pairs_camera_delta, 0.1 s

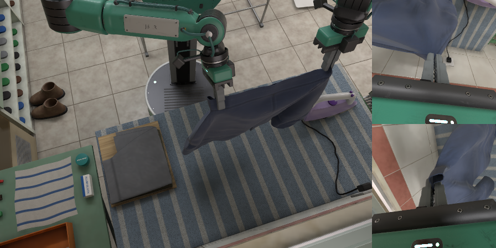R 94 -55 757, 17 81 56, -23 -52 82, 4. L 397 -165 769, 9 59 80, 96 -27 10, 3. Base. Camera 2037, -1 -38 -93

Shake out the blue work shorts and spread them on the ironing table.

R: position x=-6 y=-39 z=-53 rotation rx=-0.8 ry=+0.0 rz=+0.0 grip=+2 | L: position x=-6 y=-37 z=-50 rotation rx=-0.5 ry=+0.0 rz=+0.1 grip=+1 | base forward=+1 left=+0 turn_left=+0.0
